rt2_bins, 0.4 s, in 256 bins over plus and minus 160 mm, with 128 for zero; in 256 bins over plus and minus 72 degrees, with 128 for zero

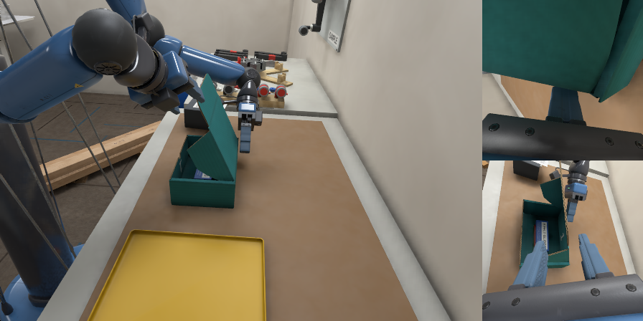R 419 -127 292, 29 74 -61, 88 4 47, 46. L 543 69 80, 0 -74 -67, 0 67 -74, 0. Base. Camera 530 -688 512, 1 85 -53, 100 3 5

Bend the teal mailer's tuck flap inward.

0 128 129 132 132 132 127 131 128 122 125 128 128 128 255 128 128 128
